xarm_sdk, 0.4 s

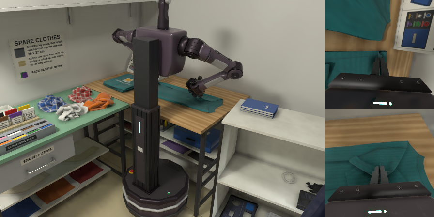R 399 -100 849, 72 4 -69, 6 -100 0, 4. L 457 399 831, 58 24 -78, 79 5 61, 3. Base. Camera -1281 -1077 1661, 70 56 -43, 63 -77 2
right.set_servo_cartesian([399.1, -100.5, 848.7, -179.9, -46.0, 3.2])
right.set_gripper_position(29)
left.set_servo_cartesian([457.5, 399.2, 830.8, 142.1, -9.4, 101.0])
left.set_gripper_position(21)
base.move(0.0, 0.0, 0.0)

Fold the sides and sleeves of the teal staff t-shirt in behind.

right.set_servo_cartesian([379.0, -102.3, 828.3, -180.3, -47.9, 3.5])
right.set_gripper_position(45)
left.set_servo_cartesian([450.8, 400.4, 825.2, 139.4, -9.1, 101.4])
left.set_gripper_position(0)
